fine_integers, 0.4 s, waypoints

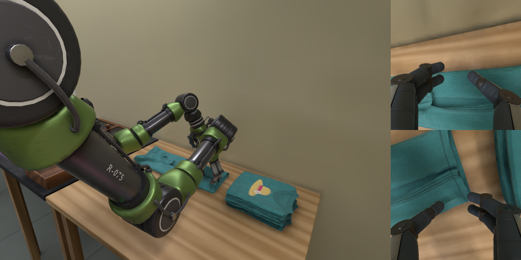R 595 83 59, 13 2 -99, 18 -98 0, 37, tips 0 -28 145, 12 26 147, -12 27 147. L 664 240 97, 31 36 -88, 20 -93 -31, 37, tips 0 27 145, 12 -27 146, -12 -27 147. Base. Camera 117 -500 557, 53 76 -38, 83 -56 3
59462,8253,5948,-31130,-2850,-2111,3713,0,-2769,14508,1151,2648,14651,-1152,2659,14685,66440,24033,9653,-27411,-2022,-4940,3683,0,2738,14525,1152,-2655,14646,-1152,-2656,14678,0,0,0

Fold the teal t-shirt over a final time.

59553,8320,4737,-31104,-3135,-2071,3686,0,-2755,14509,1151,2630,14653,-1151,2640,14687,68624,17225,7753,-29262,-7818,-1704,3705,0,2811,14566,1152,-2706,14663,-1151,-2692,14685,-1,0,-3
